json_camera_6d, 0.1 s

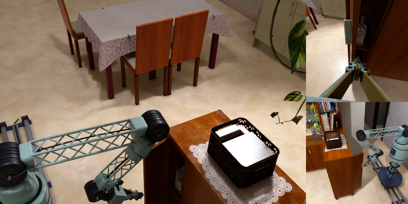R -80 546 1901, 65 27 71, 50 56 -67, 0. Camera 2344, 0 -77 -63
{"arm": {"position": [-0.080, 0.546, 1.901], "rotation": [0.575, -0.786, -0.228, 0.495, 0.556, -0.667], "gripper": 0.000}}

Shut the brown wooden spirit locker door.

{"arm": {"position": [-0.099, 0.539, 1.920], "rotation": [0.592, -0.763, -0.260, 0.426, 0.570, -0.703], "gripper": 0.000}}
